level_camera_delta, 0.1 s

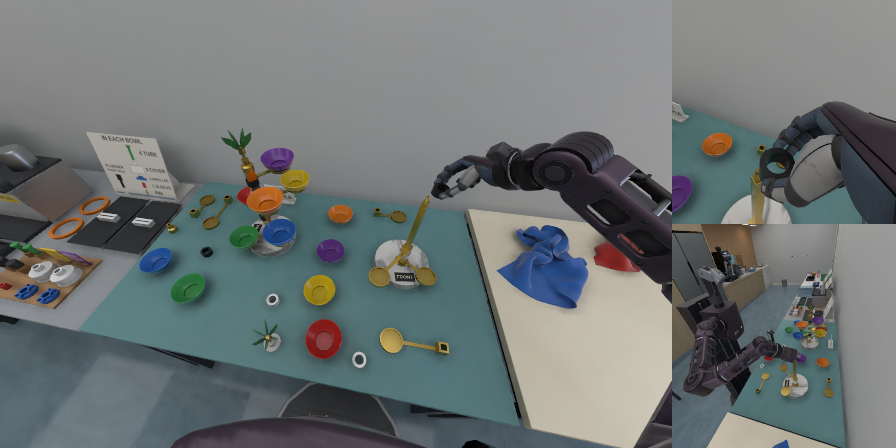R 231 319 376, -53 84 9, 17 0 99, 27, tips 12 19 104, 20 58 105, 5 58 105, -9 36 47, -18 35 43. Base. Head 10 49. Camera 650, 0 76 65, 100 0 0

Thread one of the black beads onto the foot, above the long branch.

R491504502499500498485t502517496i499490497m500492497r500499500l501499501 B500500500 E499500
